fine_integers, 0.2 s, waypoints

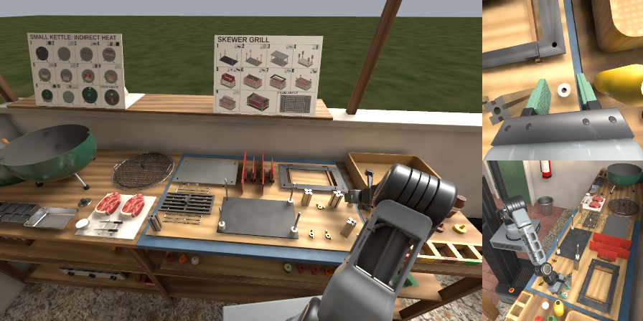R 516 -381 63, 60 -11 -79, -18 -98 0, 46. Base. Camera 25 159 718, 77 -7 -63, -9 -100 0
51569,-38054,6315,29035,-2649,9980,4588,0,0,0

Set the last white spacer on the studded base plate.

51568,-38057,4207,29031,-2633,9985,4588,20,0,0
